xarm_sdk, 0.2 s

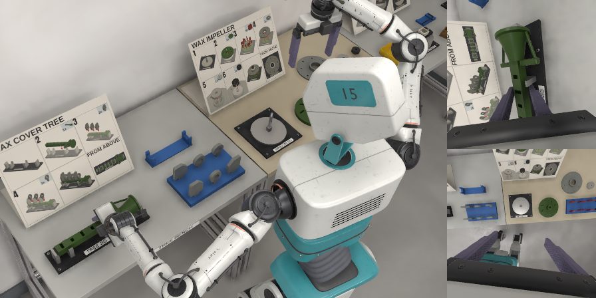R 435 -147 466, 0 0 -100, 0 -100 0, 128. L 384 608 48, 59 13 -80, -78 -17 -60, 42. Base. Camera -619 803 1631, 54 -34 -77, -46 -89 7
right.set_servo_cartesian([435.4, -146.8, 466.5, -180.0, 0.0, 0.0])
right.set_gripper_position(850)
left.set_servo_cartesian([383.8, 607.9, 47.7, -142.8, 0.0, -77.3])
left.set_gripper_position(276)
base.move(0.0, 0.0, 0.0)

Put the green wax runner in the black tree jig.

left.set_servo_cartesian([383.7, 608.0, 47.6, -142.8, -0.2, -77.3])
left.set_gripper_position(331)
base.move(-0.3, 0.0, 0.0)
